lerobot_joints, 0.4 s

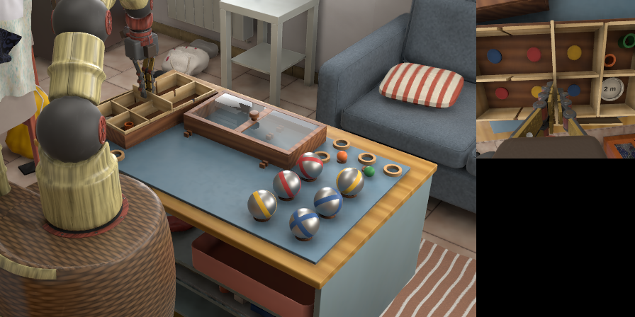R joints -33 48 20 59 0 53 131, 662 405 80, 0 0 -100, -99 14 0, 3. Torso joints 291. Base. Camera -704 -912 1045, 68 49 -54, 58 -82 0
{"j1.pos": -32.6, "j2.pos": 47.6, "j3.pos": 20.2, "j4.pos": 59.2, "j5.pos": -0.2, "j6.pos": 52.8, "j7.pos": 131.1, "grip.pos": 3, "t1.pos": 290.8, "forward.pos": 0.0, "left.pos": 0.0, "turn_left.pos": 0.0}

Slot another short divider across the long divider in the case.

{"j1.pos": -32.7, "j2.pos": 48.3, "j3.pos": 20.6, "j4.pos": 59.0, "j5.pos": -0.1, "j6.pos": 51.8, "j7.pos": 131.1, "grip.pos": 0, "t1.pos": 290.8, "forward.pos": 0.0, "left.pos": 0.0, "turn_left.pos": 0.0}
